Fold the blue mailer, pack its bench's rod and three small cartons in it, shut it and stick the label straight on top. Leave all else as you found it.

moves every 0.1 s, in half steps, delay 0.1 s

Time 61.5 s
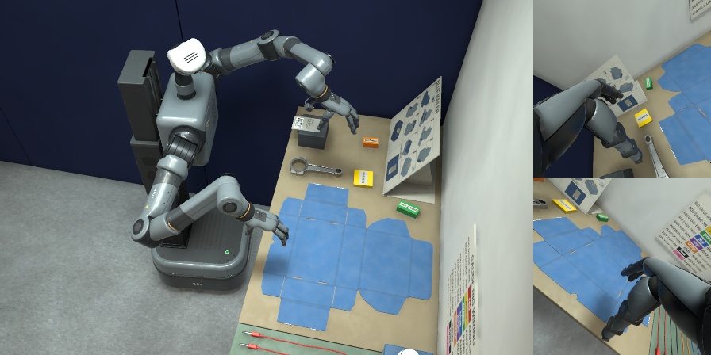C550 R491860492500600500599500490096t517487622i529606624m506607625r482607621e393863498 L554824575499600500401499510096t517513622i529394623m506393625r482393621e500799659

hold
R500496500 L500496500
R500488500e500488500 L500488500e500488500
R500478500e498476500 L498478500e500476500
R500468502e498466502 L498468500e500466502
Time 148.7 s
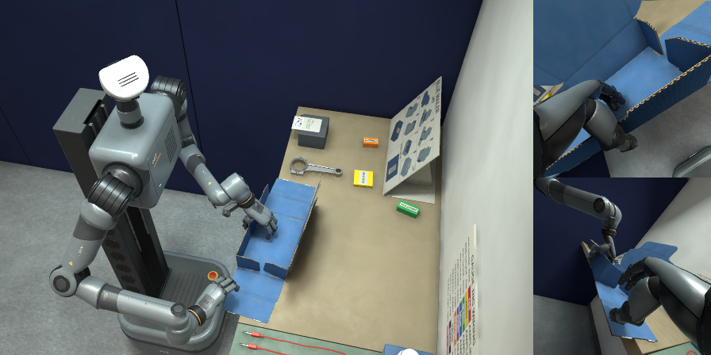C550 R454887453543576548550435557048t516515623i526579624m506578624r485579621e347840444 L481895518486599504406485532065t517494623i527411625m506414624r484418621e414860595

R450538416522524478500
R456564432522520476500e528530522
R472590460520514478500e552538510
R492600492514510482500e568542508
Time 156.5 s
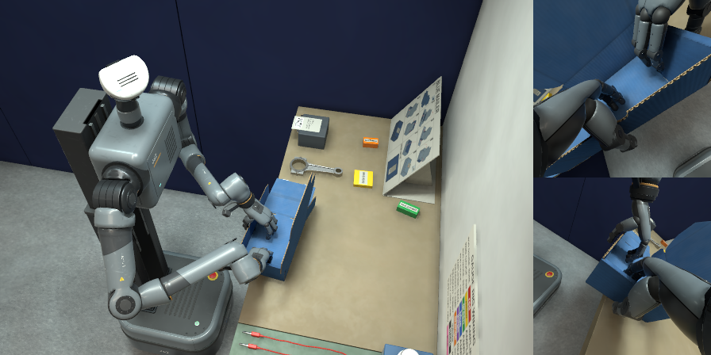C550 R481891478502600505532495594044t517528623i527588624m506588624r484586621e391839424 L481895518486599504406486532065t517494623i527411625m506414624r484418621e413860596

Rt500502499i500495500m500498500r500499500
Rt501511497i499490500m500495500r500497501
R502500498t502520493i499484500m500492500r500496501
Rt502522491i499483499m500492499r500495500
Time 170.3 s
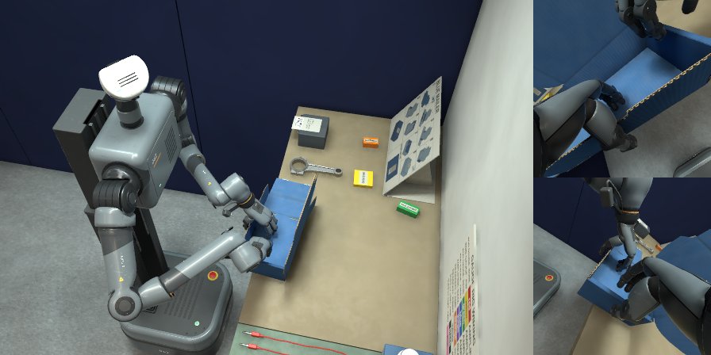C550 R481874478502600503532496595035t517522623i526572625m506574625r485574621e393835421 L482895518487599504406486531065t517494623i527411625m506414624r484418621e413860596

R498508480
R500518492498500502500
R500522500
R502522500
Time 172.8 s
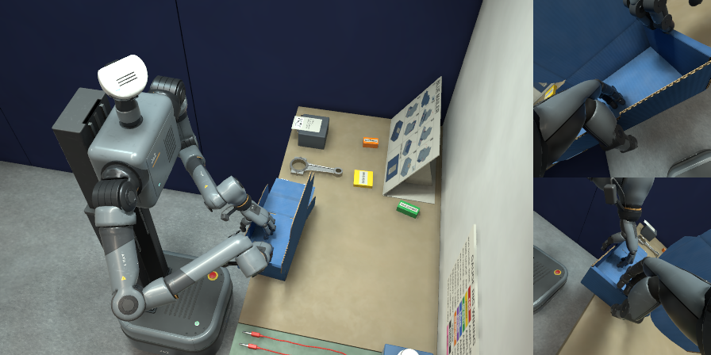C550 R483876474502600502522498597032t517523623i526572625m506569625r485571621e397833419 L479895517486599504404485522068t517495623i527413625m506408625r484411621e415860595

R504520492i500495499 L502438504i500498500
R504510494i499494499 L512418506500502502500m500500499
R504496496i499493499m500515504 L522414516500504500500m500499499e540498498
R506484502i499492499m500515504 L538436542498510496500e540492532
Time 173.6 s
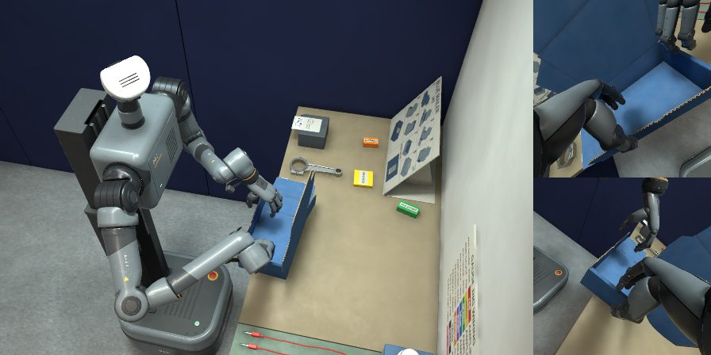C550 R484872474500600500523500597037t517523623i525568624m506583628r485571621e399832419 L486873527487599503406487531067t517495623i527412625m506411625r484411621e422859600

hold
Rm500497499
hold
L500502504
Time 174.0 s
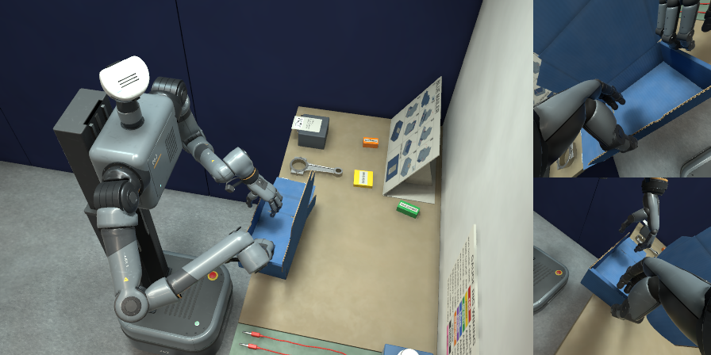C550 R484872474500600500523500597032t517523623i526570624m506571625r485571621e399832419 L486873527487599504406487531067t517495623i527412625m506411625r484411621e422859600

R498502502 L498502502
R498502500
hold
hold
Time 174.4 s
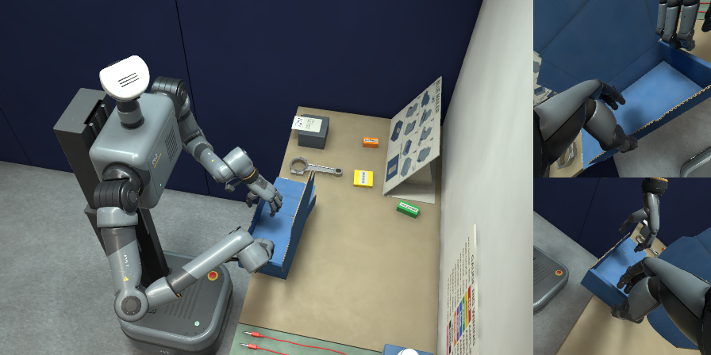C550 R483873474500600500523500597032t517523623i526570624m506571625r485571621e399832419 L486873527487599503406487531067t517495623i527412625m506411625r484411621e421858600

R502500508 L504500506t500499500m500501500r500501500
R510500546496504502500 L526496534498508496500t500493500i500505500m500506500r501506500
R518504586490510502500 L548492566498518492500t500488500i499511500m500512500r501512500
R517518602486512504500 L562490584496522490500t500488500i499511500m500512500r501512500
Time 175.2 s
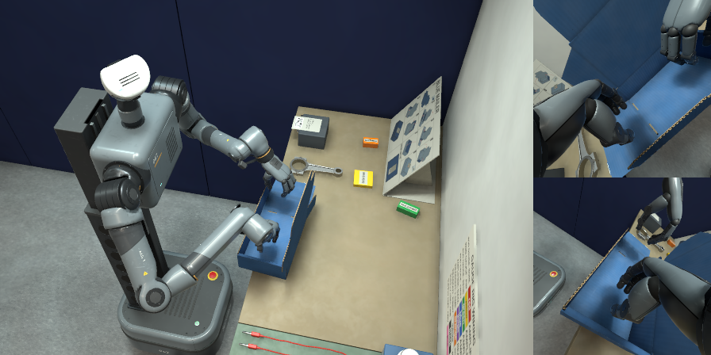C550 R487880496496599490531511594032t517523623i526570624m506571625r485571621e410838428 L502871548495600502412495548038t517480623i526425625m506427625r485427621e421853616

R502566510500500498500 L580524546502516500500t500501500i500502500m500501500
R502548506 L590540530506514506500t501493499i500505499m500503499
R502530502 L592550519508512510500t500501500i500501500m500501500
R500522498 L590552510508512510500t500495499i500504499m500502499
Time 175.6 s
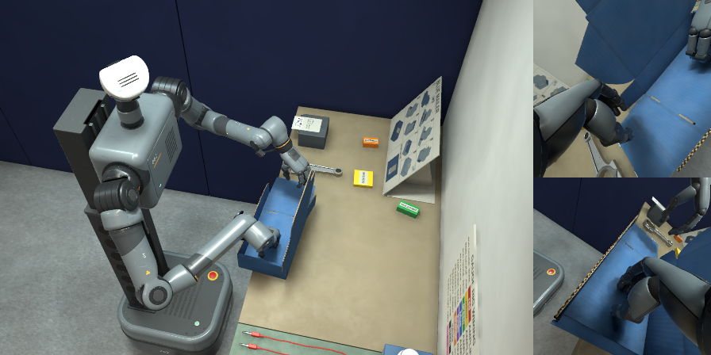C550 R488893498497599490532511594032t517523623i526570624m506571625r485571621e410842432 L518876559496600503419495559033t517479623i526429625m506429625r485429621e430849620

R498518498 L580548508508510508500t500501500i500498500m500499500
R496516498i500501501 L550530506506506504500i500499500
L518512502502502502500t500501501
hold
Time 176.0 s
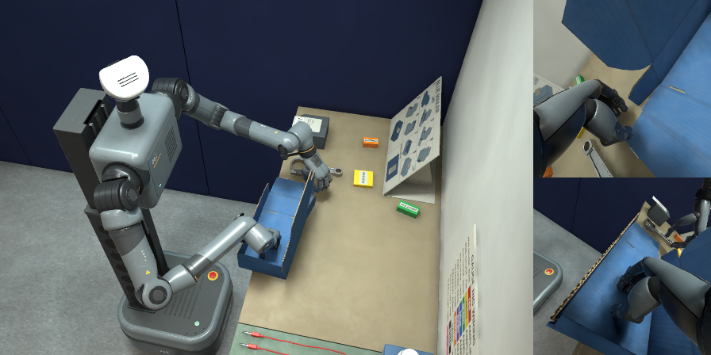C550 R488895499498600491532509594030t517523623i526569624m506569624r485571621e409842432 L534885561489599509425486564030t517476623i526430624m506430624r485429621e445845616

Ri500504502
Rm500502501
R496516494i500505502m500502501
Ri501506501 L502502498
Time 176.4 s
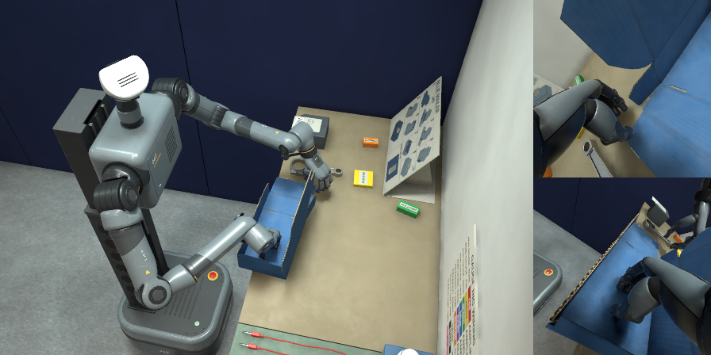C550 R488895499498600492532509594030t517523623i525568624m506570625r485571621e409842432 L534885561489599509425486564031t517477624i526430625m506429624r485429621e445845616

L502500496
Ri501507501
hold
Ri501508501
hold
L504518502
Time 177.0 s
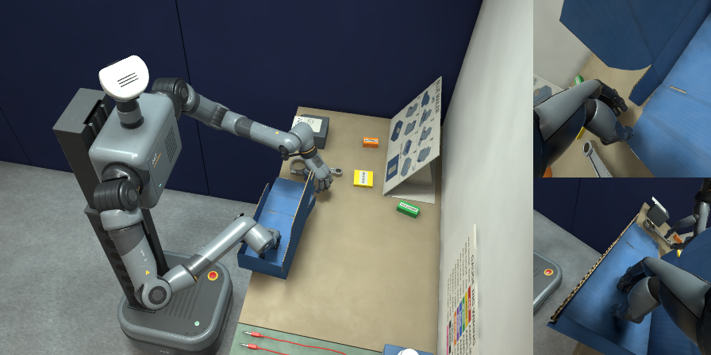C550 R488895499498600492532509594031t517523623i525568624m506571624r485571621e409842432 L534885561489599509425486564031t517477624i526430625m506429624r485429621e445845616

Ri501508502m500501501 L506544508
Ri501509502m500501501 L506556512500498500500
L504550510
L500536506
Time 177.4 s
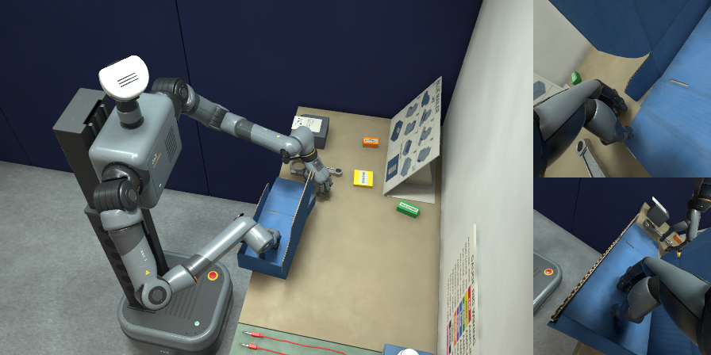C550 R488895499498600492532509594031t517523623i526569624m506571625r485571621e409842432 L534892562489599509424486564031t517477624i526430625m506429624r485429621e444846615

Ri501510502 L494524504
L486514506
L478510510500498500500
L474510514502494502500
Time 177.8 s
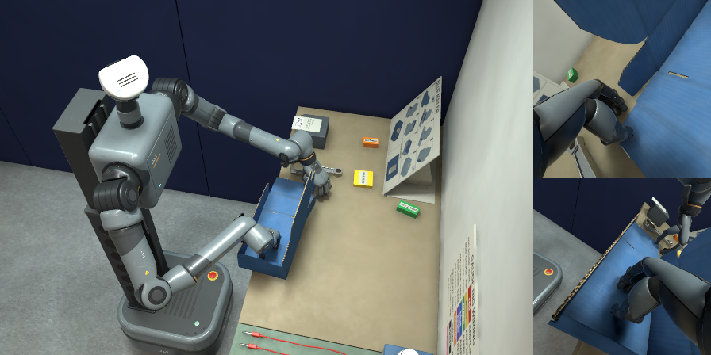C550 R488895499498600492532509594032t517523623i526569625m506572625r485571621e409842432 L533897563490599508424487564031t517477624i526430624m506429624r485429621e442847616

Ri501510501 L474510516502490502500
Rm500499500 L480506514502490502500
Ri501511501 L486502510502492504500
L496492506500500502500
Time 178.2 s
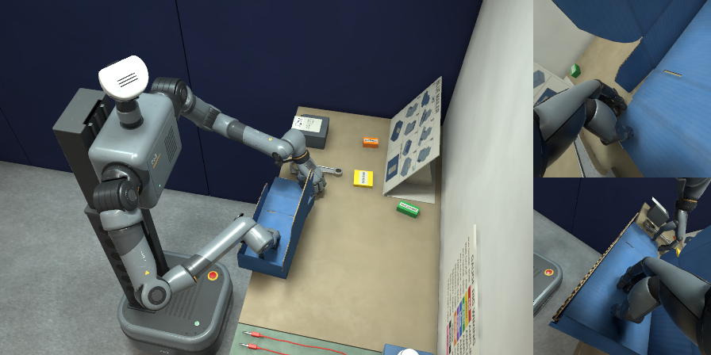C550 R488895499498600492532508595032t517523623i526569624m506572625r485571621e409842432 L529896565491599508420488559033t517477624i526426625m506429624r485429621e436848618

Ri501511502 L508478506494510496500i500504500
L512470508490518490500
L510470510486524486500
L510474512482528484500i500500499
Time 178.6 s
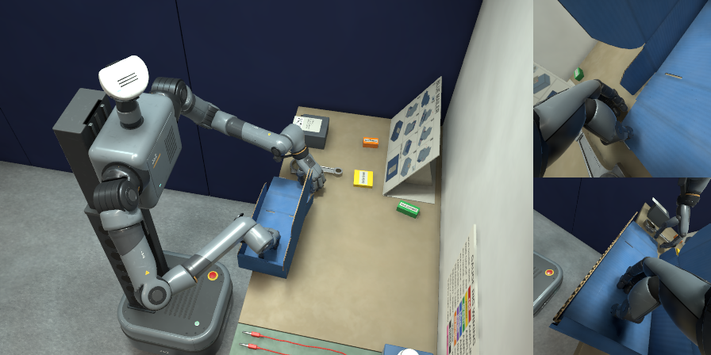C550 R488895499498600492531509595032t517523623i526570625m506571625r485571621e409842432 L529892567496600503425495566031t517477624i526430625m506429624r485429621e435846622

L512476512480530484500i500499500
Rm500499500 L516484508480530490500
L520494500480530500500
Ri501512501 L522504492480528510500
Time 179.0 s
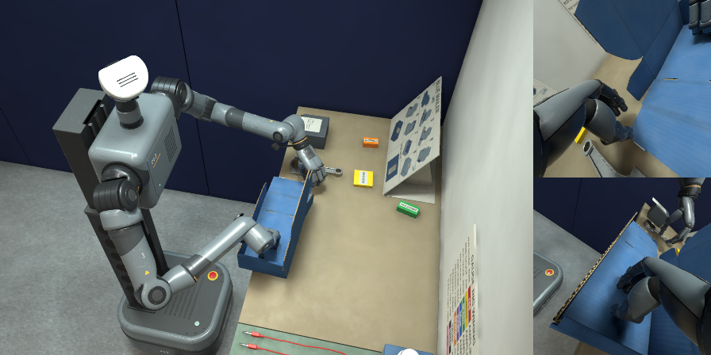C550 R488895499498600492531509595032t517523623i526570625m506571625r485571621e409842432 L531887569504599490439510579031t517477624i526430625m506429624r485429621e435844626

L524510488482528518500
L524516484484528522500
Rm500501500 L526516484484528522500
Ri501512502 L526516484482526522500
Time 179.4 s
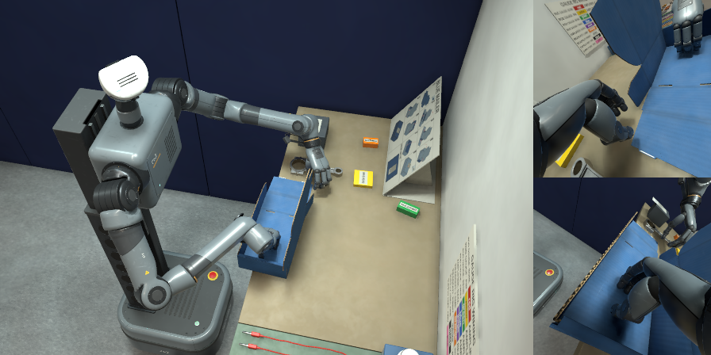C550 R488895499497600492531509595031t517523623i526570624m506570625r485571621e409842432 L535889566490597477456516588031t517477624i526429625m506429624r485429621e447840622

L526516482482526522500
L518514486488522518500
hold
L504504500
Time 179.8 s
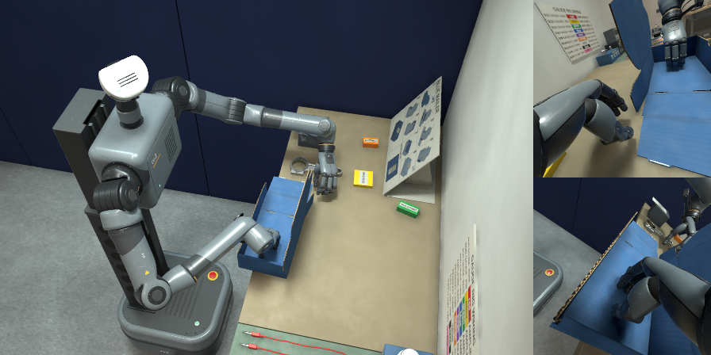C550 R488895499497600492531509595032t517523623i526570625m506571625r485571621e409842432 L539891562471591469470522593031t517477624i526429625m506429624r485429621e464835610

hold
hold
hold
hold
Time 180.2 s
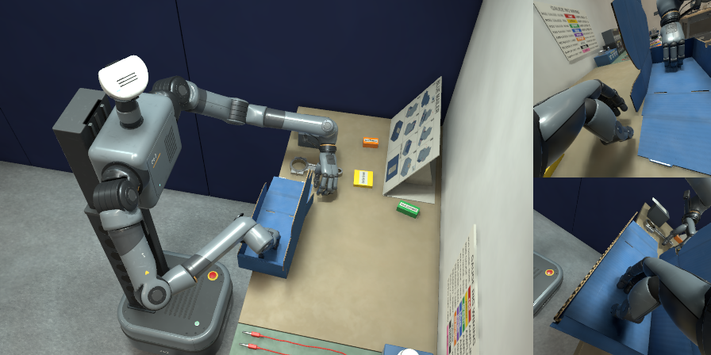C550 R488895499497600492531509595032t517523623i526570625m506571625r485571621e409842432 L539891562470590469471522593031t517477624i526429625m506429624r485429621e465834610

L504504502
hold
hold
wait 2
L502504496
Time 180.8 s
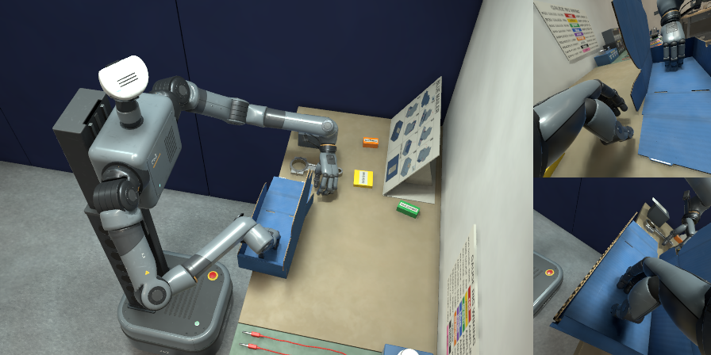C550 R488895499497600492531509595032t517523623i526570625m506571625r485571621e409842432 L539891562470590469470522593031t517477624i526429625m506429624r485429621e465834610

R494518498 L494508470500504500500
R488518500 L484512448500508500500
R484518502 L470510462500508502500
R480518504 L460506490500506502500
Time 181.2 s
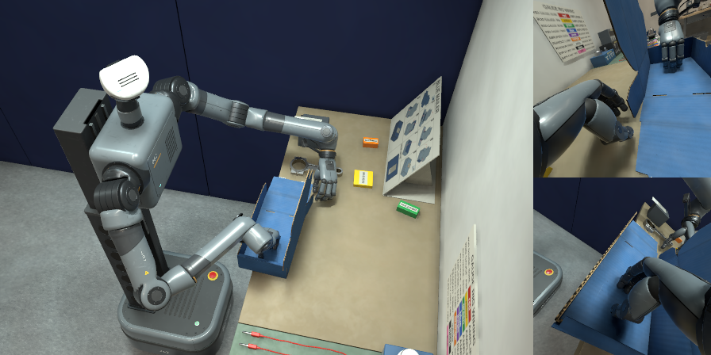C550 R488895499498600492532509594032t517523623i526571625m506571625r485571621e409842432 L537893555469590470474522594031t517477624i526429625m506429624r485429621e464836608

R480518504 L454502514
L454500522498500498500
L452502518
Ri501510501 L452500508496500496500
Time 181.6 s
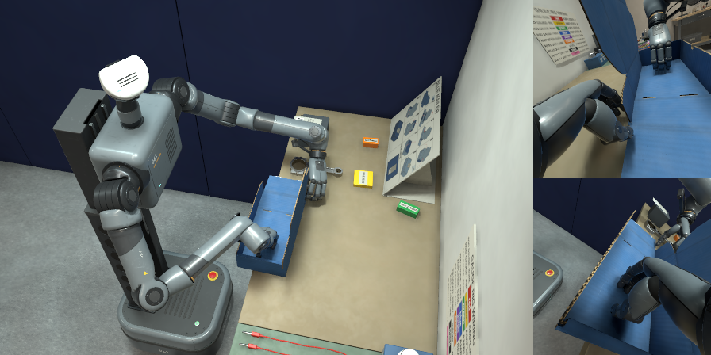C550 R486894499498600492532508594033t517523623i526572625m506571625r485571621e407843431 L527893558469591471475522594031t517477624i526429625m506429624r485429621e456840614

L454500496490500486500
Ri501509501 L458500488486500476500
L466498482484498470500
L470498478482498470500
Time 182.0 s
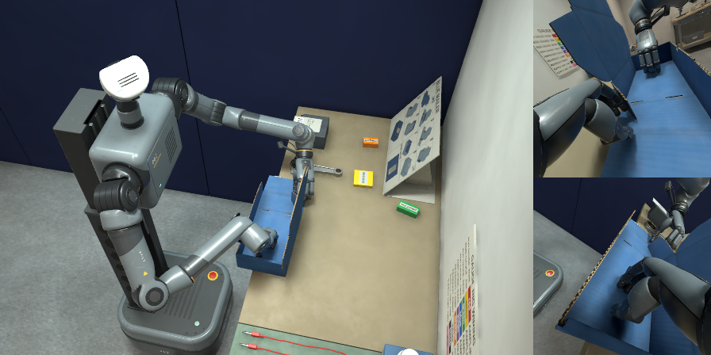C550 R486894499498600492532508594033t517523623i526572625m506571625r485571621e407843431 L518893556482591464478532592031t517477624i526430625m506429624r485429621e443844620

L470498472482500470500
Ri501508501 L466500468484500470500i500499499
L458500462488500478500
L450502456492500486500
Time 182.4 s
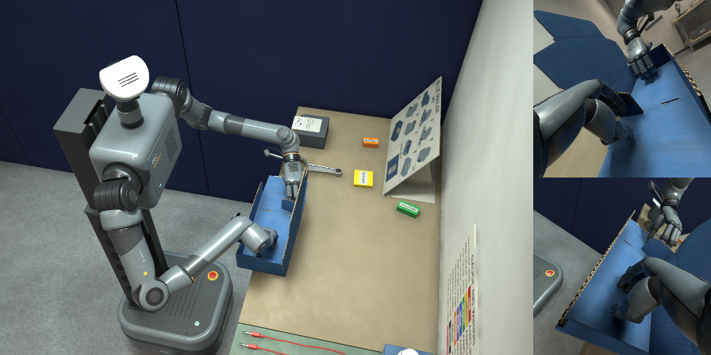C550 R486895499498600492532508594033t517523623i526572625m506571625r485571621e407843431 L511892550502588453486547587031t517477624i526430624m506429624r485429621e429849620

L452502448
Ri501507501 L460502440498500498500i500500501
L478502434
L498502434
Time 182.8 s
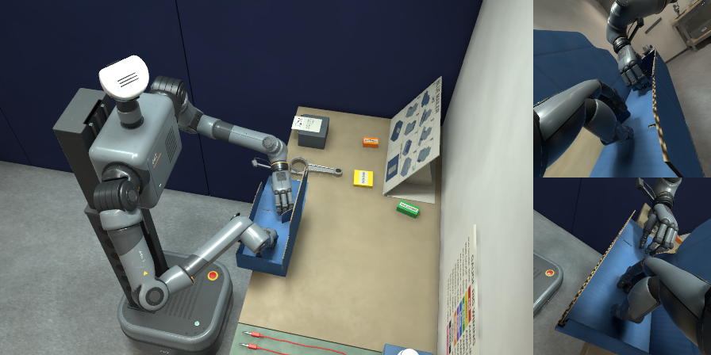C550 R486895499498600492532508594033t517523623i526572625m506571625r485571621e407843431 L502892538506587451488550586031t517477624i526429624m506429624r485430621e420852618

L516500444
Ri501506501 L524500462
L518500480
hold
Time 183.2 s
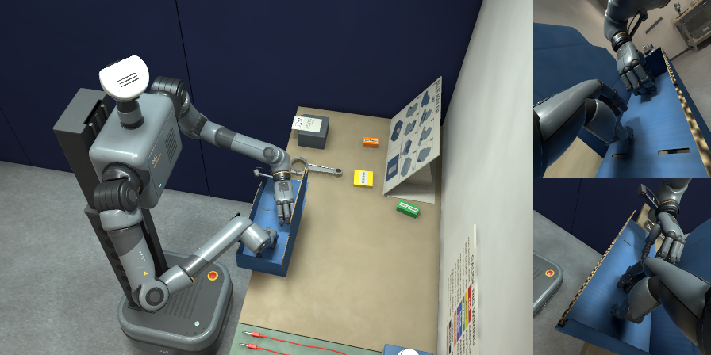C550 R486895499498600492532508594033t517523623i526572625m506571625r485571621e407843431 L505892528506587451489550586031t517477624i526430625m506429624r485431621e424854613

hold
Lr500497501
Ri500505501 Lr500496501
L502502500500500500500
hold
Lr500496500
hold
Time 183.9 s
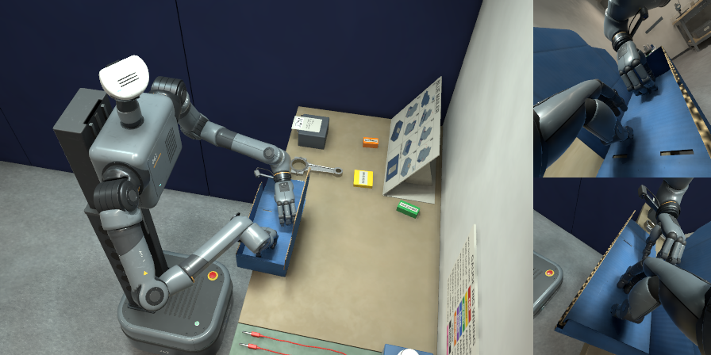C550 R486895499498600492532508594032t517523623i526571624m506571625r485571621e407843431 L505892528507587450489550586031t517477624i526430625m506429624r485430621e425854613

hold
hold
Ri500504502 Lr500496501
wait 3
Lr500496500
L502500502
Ri500505500 L488500532500498500500
L476500568500494500500
L494502588
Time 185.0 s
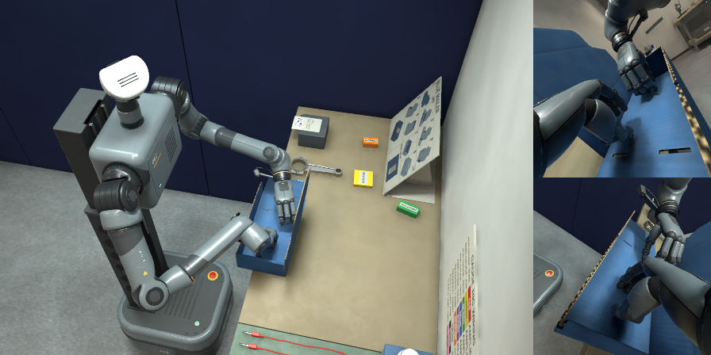C550 R486894499498600492532508594032t517523623i526571625m506571625r485571621e407843431 L504892530507586450488550586031t517477624i526430625m506429624r485426621e423854614

L526500588r500502500
L544496588r500503500
L540492588500504500500
L513486594502508500500r500502500
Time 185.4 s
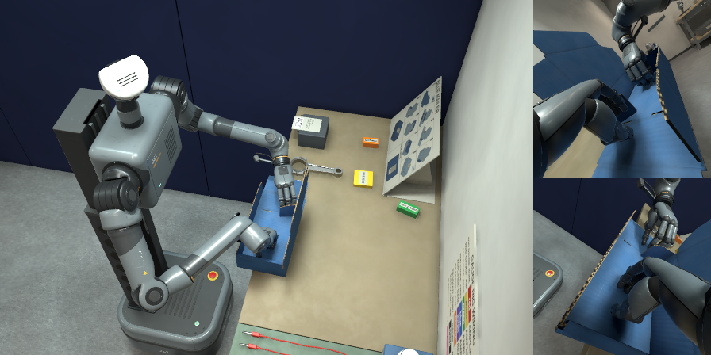C550 R486895500498600492532508594032t517523623i526571624m506571625r485571621e407843431 L507892549508586450486550585031t517477624i526430625m506429624r485427621e420850621

L487484602502510502500
L463488600500508502500
L445492592500504500500
L430500578500502496500
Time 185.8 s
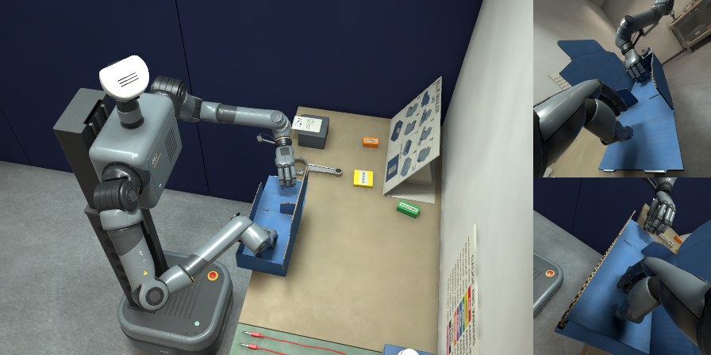C550 R486895500498600492532508594032t517523623i526571624m506571625r485571621e407843431 L505889570505586450491550586031t517477624i526430625m506429624r485429621e419845628

L418506564498502490500
Ri500504502 L412516536494502480500
Rm500499500 L412526510492500470500
L414532496490500466500
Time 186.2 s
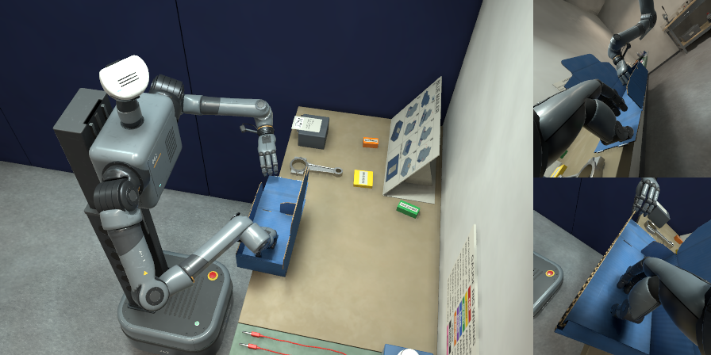C550 R486895500498600492532508594032t517523623i526571624m506571625r485571621e407843431 L488889584513585448497553585031t517477624i526430625m506429624r485429621e400842631

Rm500499500 L416530490490500466500
Rm500501500 L436528466494502478500
Rm500501500 L464524442498502490500
L492520436
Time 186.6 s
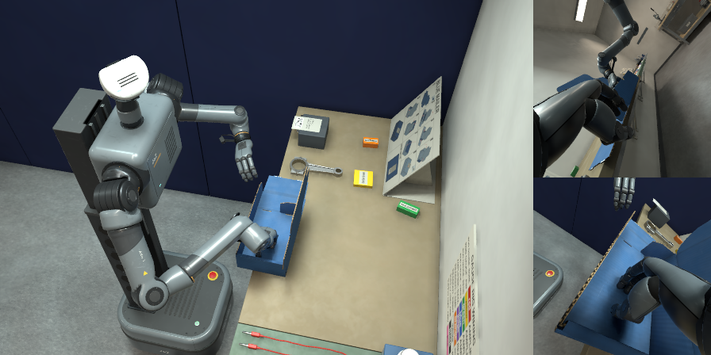C550 R485894500498600492532508594031t517523623i526570625m506570625r485571621e407843431 L471895580531576443509557582031t517477624i526430625m506429624r485429621e381841623

Ri500505500 L510514446500502500500
L532506464
L546500482502504502500
L548484490504506508500
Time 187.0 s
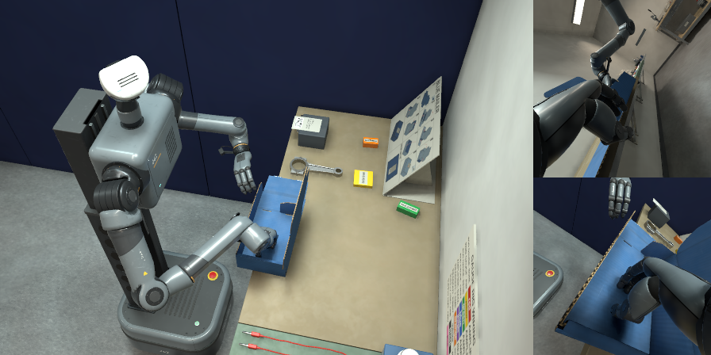C550 R485895499498600492532508594032t517523623i526571625m506571625r485571621e407843431 L473898569532575443511557581031t517477624i526430625m506429624r485429621e383844620

L542470488506508514500
Ri500504501 L538470484508508522500
L536478480510510530500
L532488470512512534500
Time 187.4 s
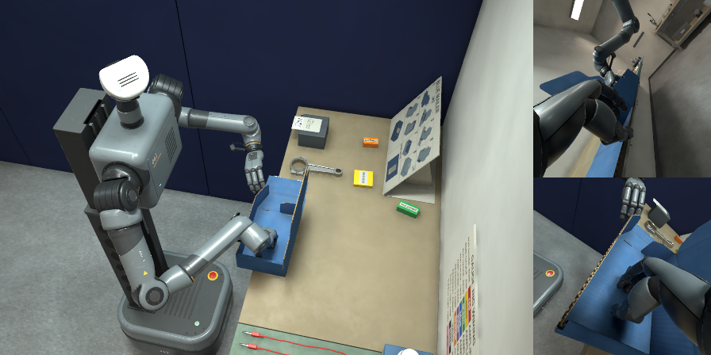C550 R485895500498600492532508594032t517523623i526571624m506571625r485571621e407843431 L482894567521580444510555583031t517477624i526430625m506429624r485430621e394846624

L528494460512512532500
L530498448508516522500r500499500
Ri500504502 L536498438502520510500
L538498432502522502500
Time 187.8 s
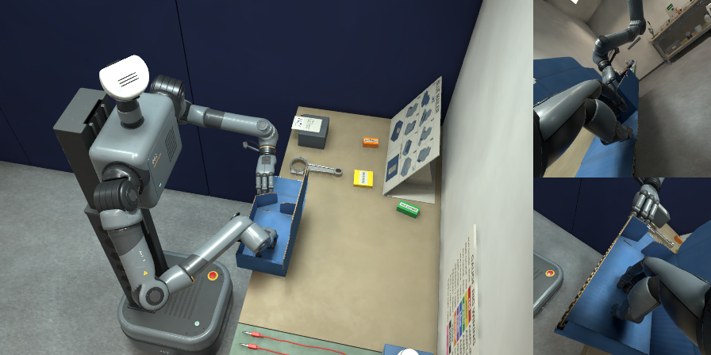C550 R486895500498600492532508594032t517523623i526571624m506571624r485571621e407843432 L487892559497586450508550586031t517477624i526430625m506429624r485430621e411848626

L532498430502522500500
L508498430500520500500
L482500434500518500500i500498500
L464500452
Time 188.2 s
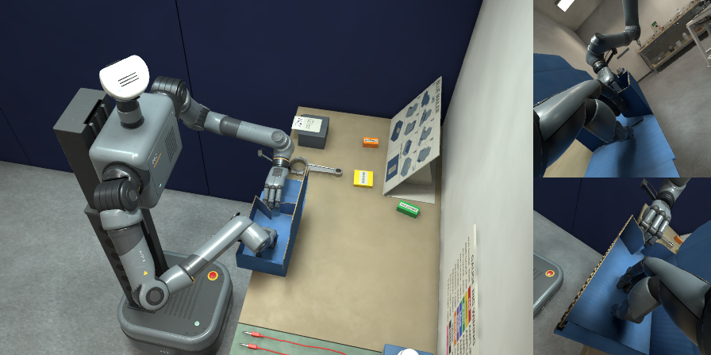C550 R486895500498600492532508594032t517523623i526570625m506571624r485571621e407843431 L493892544488587451521550584030t517477624i526431625m506429624r485429621e427850619

L460500474500504500500
L472502490
Li500499500
Ri500504500
